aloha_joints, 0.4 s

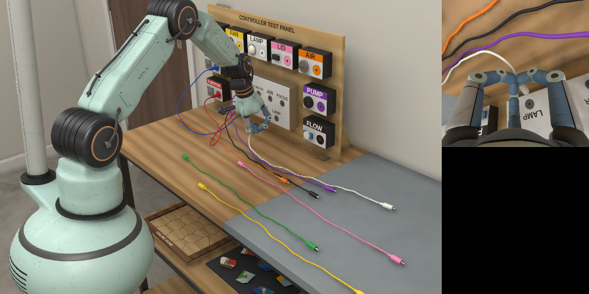R joints -16 46 81 -16 33 2, 620 156 59, 27 -5 -96, 87 45 22, 0, tips 0 -6 132, 8 6 132, -8 1 132. Torso joints 290. Base. Camera -428 -1063 828, 53 72 -45, 79 -62 -7
[-0.286, 0.809, 1.410, -0.286, 0.577, 0.041, 0.00, 0.000, -0.006, 0.132, 0.008, 0.006, 0.132, -0.008, 0.001, 0.132, 0.290, 0.000, 0.000, 0.000]

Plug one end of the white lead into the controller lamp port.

[-0.271, 0.803, 1.405, -0.244, 0.569, -0.022, 0.00, 0.000, 0.003, 0.126, -0.003, -0.002, 0.123, 0.004, -0.003, 0.123, 0.290, 0.000, 0.000, 0.000]
